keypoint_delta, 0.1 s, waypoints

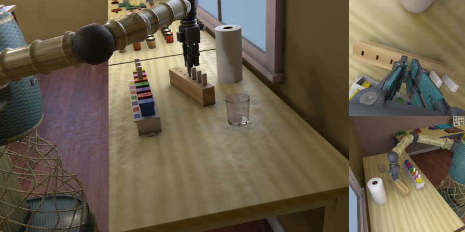R 21 469 1404, 0 100 1, 44 1 -90, 10. Camera 604, -5 45 89, 99 11 0

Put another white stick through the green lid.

R500461502502500493498500501
